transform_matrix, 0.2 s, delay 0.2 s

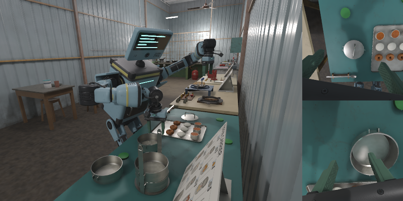R 474 -274 127, -2 6 -100, -91 -42 0, 62. L 498 306 372, 0 0 -100, 0 -100 0, 110. Base. Camera 986 -897 534, -63 72 -28, 76 65 -3
right matrix: 0.419 -0.908 -0.024 0.474 -0.906 -0.420 0.062 -0.274 -0.066 -0.004 -0.998 0.127; gripper: 0.062
left matrix: 1.000 0.000 0.003 0.498 0.000 -1.000 0.003 0.306 0.003 -0.003 -1.000 0.372; gripper: 0.110
base: 0.000 0.000 0.000

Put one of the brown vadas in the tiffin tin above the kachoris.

right matrix: 0.519 -0.853 -0.048 0.449 -0.849 -0.521 0.083 -0.180 -0.095 -0.002 -0.995 0.100
